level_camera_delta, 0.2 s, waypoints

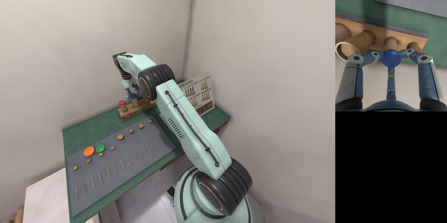R -247 542 595, -1 100 1, -97 -1 -24, 39, tips 0 -27 146, 24 14 145, -23 14 145. Base. Camera 700, 0 77 63, 100 0 0

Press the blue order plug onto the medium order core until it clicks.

R499506500500500500486t500527487i468480479m532481480 B500500500
